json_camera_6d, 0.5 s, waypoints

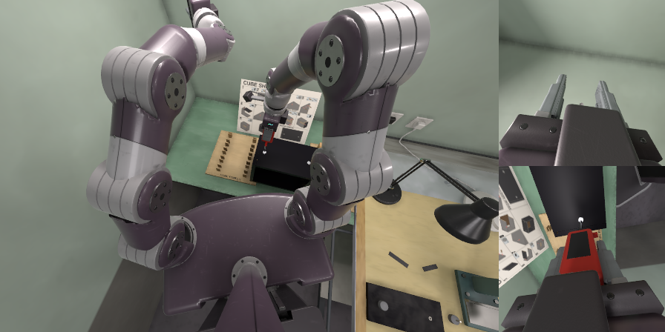R 69 -126 672, -5 40 92, -24 89 -40, 46. L -176 -488 537, -45 -82 35, -5 42 91, 48. Base. Camera 1757, 0 -41 -91
{"right": {"position": [0.069, -0.126, 0.672], "rotation": [0.969, 0.243, -0.050, -0.243, 0.886, -0.396], "gripper": 0.046}, "left": {"position": [-0.176, -0.488, 0.537], "rotation": [0.893, -0.391, 0.224, -0.046, 0.416, 0.908], "gripper": 0.048}, "base": [0.000, 0.000, 0.000]}

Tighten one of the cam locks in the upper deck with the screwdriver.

{"right": {"position": [0.068, -0.122, 0.681], "rotation": [0.969, 0.244, -0.048, -0.243, 0.886, -0.396], "gripper": 0.036}, "left": {"position": [-0.175, -0.489, 0.537], "rotation": [0.893, -0.393, 0.221, -0.040, 0.419, 0.907], "gripper": 0.048}, "base": [0.001, -0.001, 0.000]}
